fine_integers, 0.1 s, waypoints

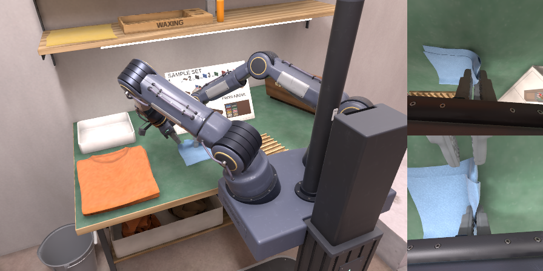R 530 171 843, 0 14 -99, 100 1 0, 5. L 528 253 890, 1 -49 -87, 100 1 1, 14. Base. Camera -533 509 1614, 79 -28 -55, -36 -93 -4
53003,17088,84252,-21385,-21585,-1493,467,52810,25334,89027,19218,19322,-4999,1363,0,0,0

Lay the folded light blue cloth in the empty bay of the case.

51926,17083,87935,-21387,-21604,-1516,0,51240,28137,93446,18871,20560,-4325,1363,-21,23,-1
